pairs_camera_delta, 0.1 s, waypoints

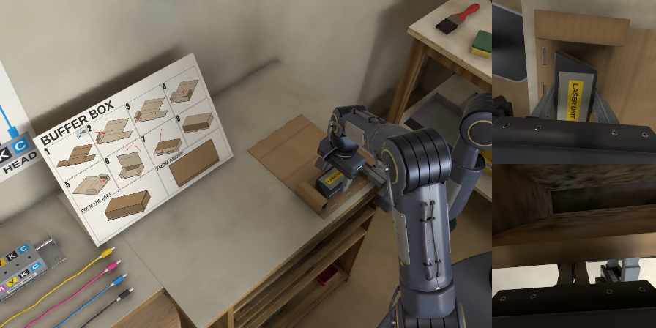R 315 11 1341, -66 -60 45, -75 52 -41, 2. L 229 38 1325, -2 60 80, -66 -60 44, 56. Base. Camera 1096, 2 -60 -80

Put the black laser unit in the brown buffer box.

R: position x=+0 y=-1 z=+0 rotation rx=+0.1 ry=+0.0 rz=+0.0 grip=-2 | L: position x=+0 y=+0 z=+0 rotation rx=+0.3 ry=+0.4 rz=+0.2 grip=+18 | base forward=+0 left=+0 turn_left=+0.0
